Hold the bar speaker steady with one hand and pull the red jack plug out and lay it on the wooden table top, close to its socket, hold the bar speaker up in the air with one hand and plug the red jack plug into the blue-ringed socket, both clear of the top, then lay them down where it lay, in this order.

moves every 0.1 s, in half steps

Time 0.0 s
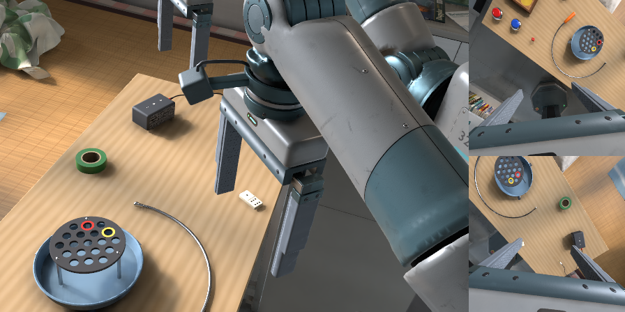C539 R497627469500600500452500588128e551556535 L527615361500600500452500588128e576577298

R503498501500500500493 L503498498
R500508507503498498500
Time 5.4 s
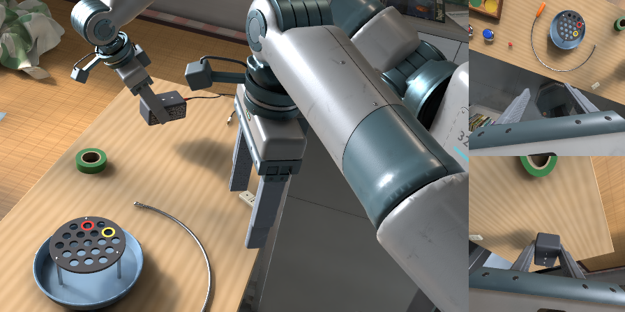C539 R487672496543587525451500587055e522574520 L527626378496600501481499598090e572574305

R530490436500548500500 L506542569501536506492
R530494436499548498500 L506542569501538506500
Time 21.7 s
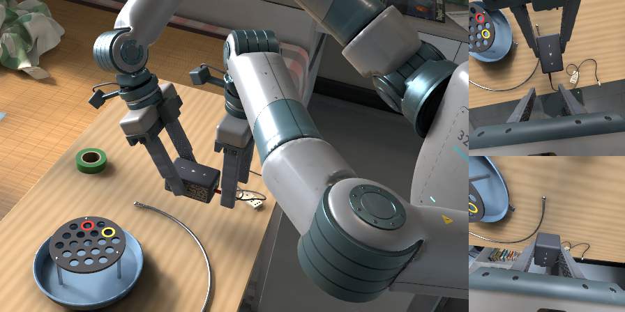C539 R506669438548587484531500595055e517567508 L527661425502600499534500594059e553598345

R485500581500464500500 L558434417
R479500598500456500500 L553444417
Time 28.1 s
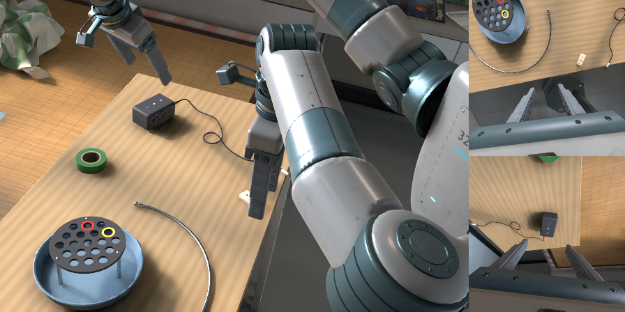C539 R479654509531586540421500562100e527571525 L537649409503600499534500594059e557592328

hold
hold
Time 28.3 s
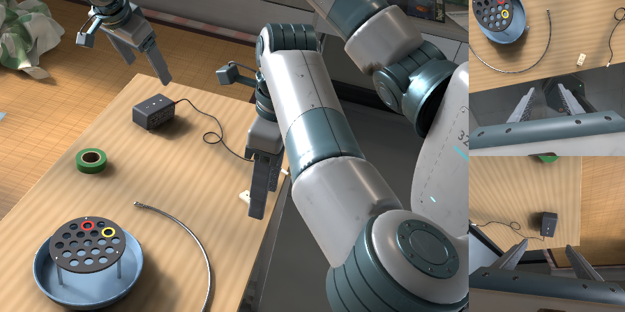C539 R479654509531586540421500562100e527571525 L537649409503600499534500594059e557592328

hold
hold
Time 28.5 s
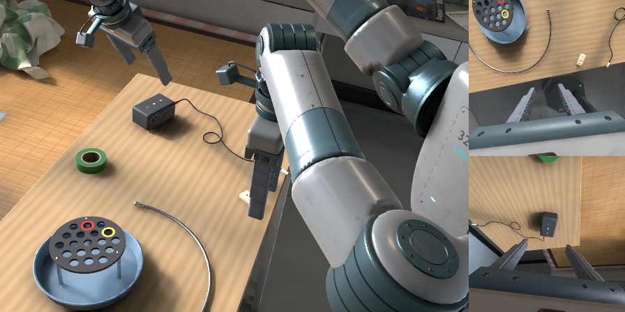C539 R479654509531586540421500562100e527571525 L537649409503600499534500594059e557592328

hold
hold
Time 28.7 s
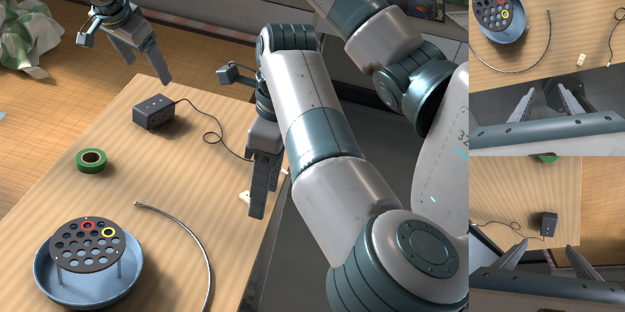C539 R479654509531586540421500562100e527571525 L537649409503600499534500594059e557592328

hold
hold
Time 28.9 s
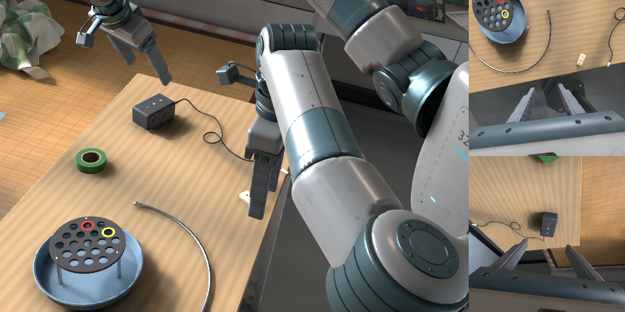C539 R479654509531586540421500562100e527571525 L537649409503600499534500594059e557592328

hold
hold
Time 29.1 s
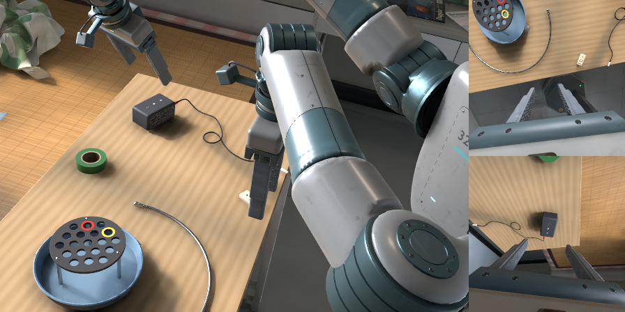C539 R479654509531586540421500562100e527571525 L537649409503600499534500594059e557592328

hold
hold
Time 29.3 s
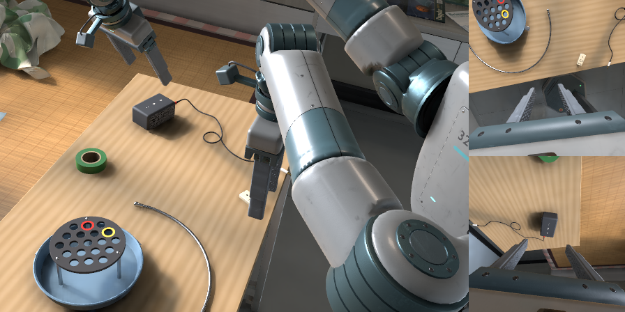C539 R479654509531586540421500562100e527571525 L537649409503600499534500594059e557592328

hold
hold
